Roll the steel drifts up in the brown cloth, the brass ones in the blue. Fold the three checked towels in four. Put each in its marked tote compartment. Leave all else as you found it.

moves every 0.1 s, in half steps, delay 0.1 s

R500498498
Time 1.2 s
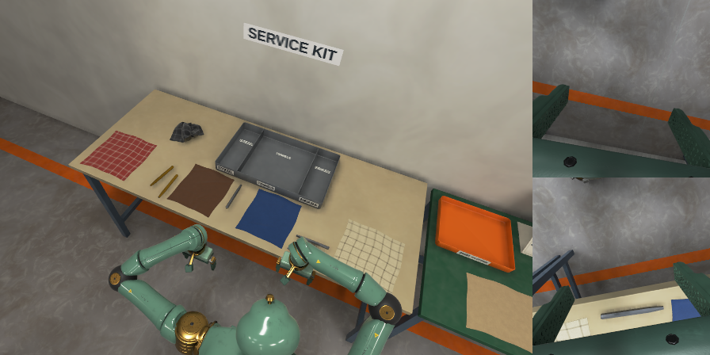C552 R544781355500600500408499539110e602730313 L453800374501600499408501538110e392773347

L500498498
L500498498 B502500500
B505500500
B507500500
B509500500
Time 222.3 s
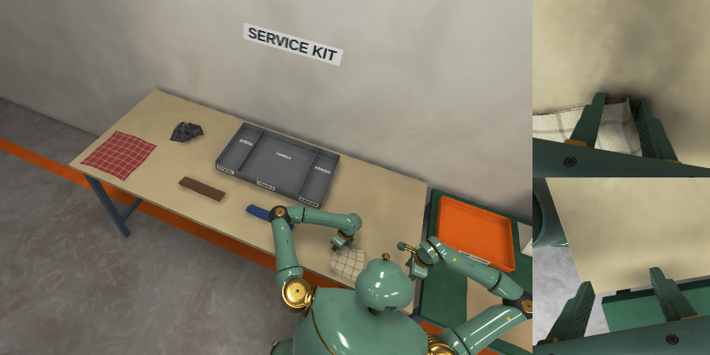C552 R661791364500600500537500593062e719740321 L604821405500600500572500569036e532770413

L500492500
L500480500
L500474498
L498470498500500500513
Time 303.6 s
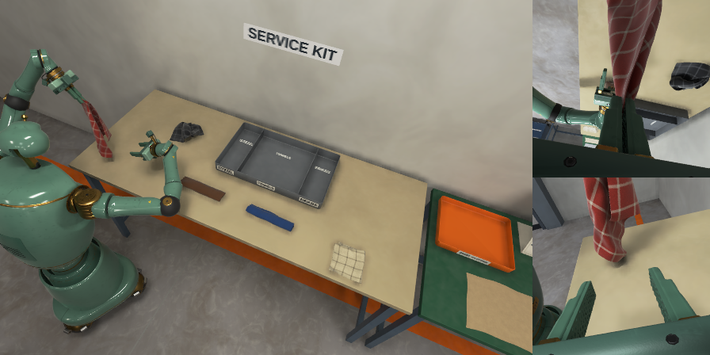C552 R356787515414537534536500593060e416777426 L307734534554582480536500593002e228741537

hold
hold
hold
hold
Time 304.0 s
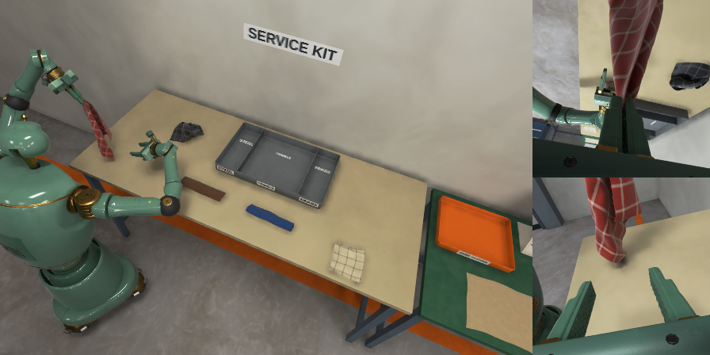C552 R356787515414537534536500593060e416777426 L307734534554582480536500593002e228741537

hold
hold
hold
hold
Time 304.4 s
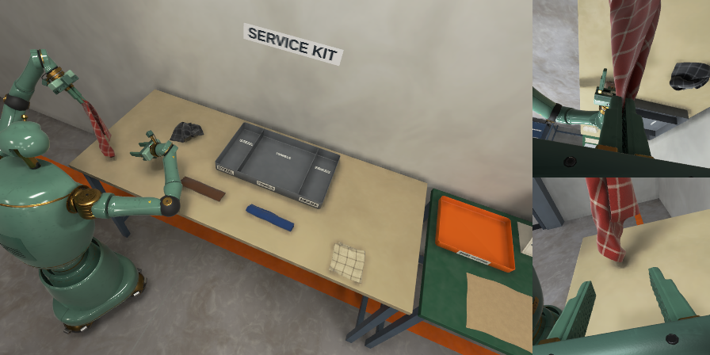C552 R356787515414537534536500593060e416777426 L307734534554582480536500593002e228741537

hold
hold
hold
hold
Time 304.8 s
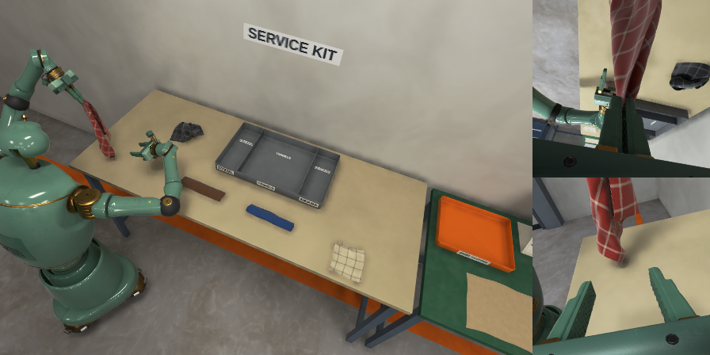C552 R356787515414537534536500593060e416777426 L307734534554582480536500593002e228741537

hold
hold
hold
hold
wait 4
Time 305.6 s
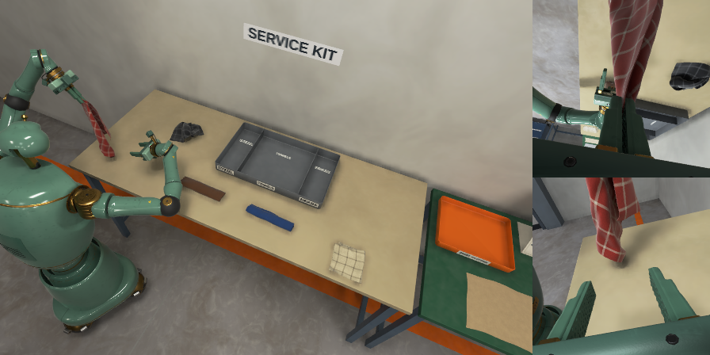C552 R356787515414537534536500593060e416777426 L307734534554582480536500593002e228741537

hold
hold
hold
hold
hold
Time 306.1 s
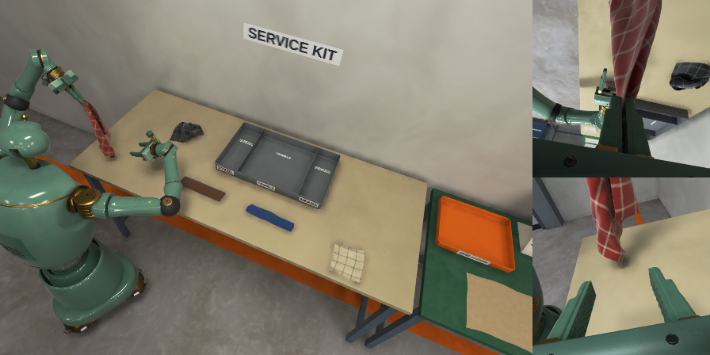C552 R356787515414537534536500593060e416777426 L307734534554582480536500593002e228741537

hold
hold
hold
hold
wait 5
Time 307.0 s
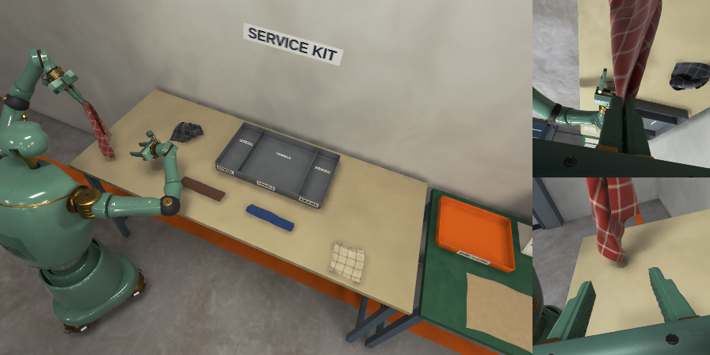C552 R356787515414537534536500593060e416777426 L307734534554582480536500593002e228741537

hold
R489504504506500513500
R477508506510500524500
R472512508512500528500
R474510508512500528500
